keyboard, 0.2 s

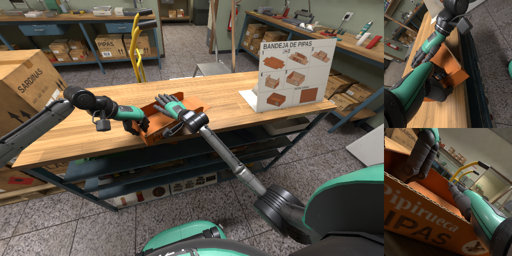R -98 440 451, -30 86 41, -52 -51 69, 30, tips 56 104 74, 27 144 96, 5 153 102, -18 145 97, -40 123 85. L -192 409 331, -4 100 -1, -79 -3 -61, 4, tips 16 -39 122, 21 -58 124, 4 -58 123, -12 -57 120, -28 -60 109. Base. Camera 1299, 2 75 66, 100 -3 0

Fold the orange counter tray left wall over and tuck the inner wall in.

R> x2 L> f2 k2 j2 x4 thumb 2 -4 -3 middle 0 -2 1 ring 0 -1 1
